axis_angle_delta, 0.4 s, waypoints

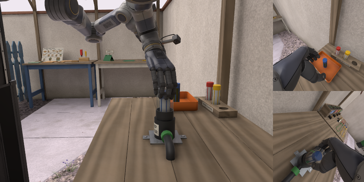R 456 -4 1002, 0 -1 -100, 33 -95 1, 46, tips 16 16 125, 21 78 125, 4 77 125, -13 72 121, -28 74 109. L 475 318 1111, 44 -21 -87, -43 -91 0, 56, tips 15 -12 124, 21 -82 125, 4 -82 125, -12 -83 122, -27 -85 109. Base. Camera 371 -661 1156, -1 98 -22, 100 0 -2

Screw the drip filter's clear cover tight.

right position: 0.0 -0.1 0.0; rotation: 0.01 0.03 -1.00 8.7; gripper: 3.2; thumb: 0.3 2.8 -0.7; index: -0.1 -1.8 -0.4; middle: 0.0 -1.0 -0.2; ring: 0.0 0.0 0.0; little: 0.0 0.0 0.0
left position: 0.1 -0.1 0.3; rotation: 0.46 -0.62 -0.64 0.1; gripper: 5.6; thumb: 0.0 0.0 0.0; index: 0.0 0.0 0.0; ring: 0.0 0.1 0.0; little: 0.0 0.0 -0.1
base: 0.0 0.0 0.0
